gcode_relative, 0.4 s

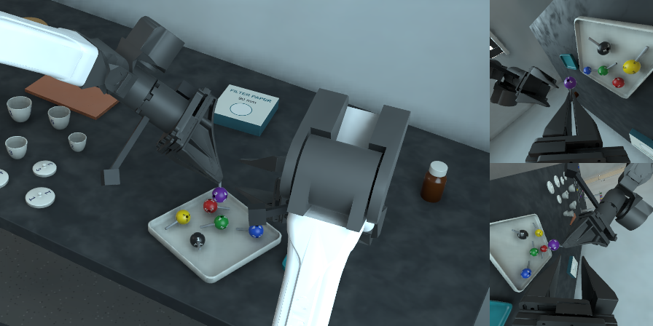R 469 -131 137, 47 83 -30, 41 10 91, 38. L 478 -83 114, 14 -84 -52, 38 53 -76, 3. Camera -386 -380 852, 76 22 -61, 34 -94 8

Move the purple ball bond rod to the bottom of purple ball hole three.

T1 G91 G1 X-0.5 Y4.0 Z-0.9 A0.0 B-0.1 C0.6 S37.8
T2 G91 G1 X19.0 Y10.0 Z14.1 A-4.8 B33.0 C17.1 S0.0
